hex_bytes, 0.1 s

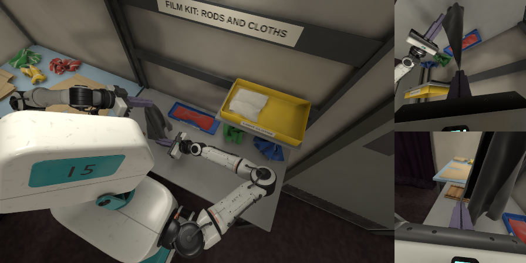R -213 852 424, -83 42 37, 41 0 91, 2. L -210 601 481, 60 67 44, -59 0 81, 2. Base. Camera 973, -1 87 49, 100 1 0

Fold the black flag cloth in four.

800800800800800800FFC800800800800800800FFF800800800
